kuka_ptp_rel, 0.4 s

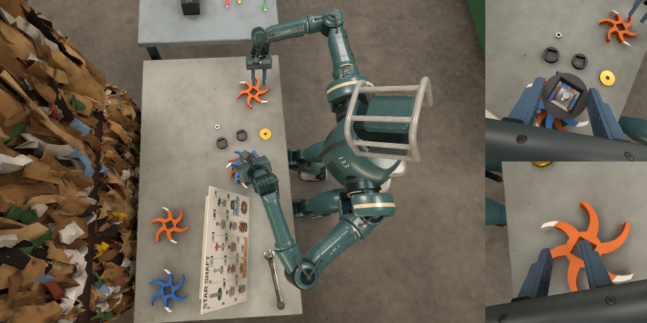R joints 65 89 -73 97 -55 80 -89, 369 -398 81, -1 59 -81, 100 2 0, 36. L joints 97 39 -77 111 -81 63 4, 450 9 254, 23 -63 -74, -94 -35 0, 52. Torso joints 279. Base. Camera 487 308 1332, -2 -26 -97, -100 4 1

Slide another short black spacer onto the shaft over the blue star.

R: PTP_REL {A1 -1.66, A2 -0.33, A3 -0.40, A4 -7.60, A5 -0.26, A6 3.43, A7 -8.47}
L: PTP_REL {A1 0.02, A2 -0.24, A3 -0.04, A4 -0.25, A5 -0.04, A6 0.01, A7 -0.02}
L: GRIP(42.2)
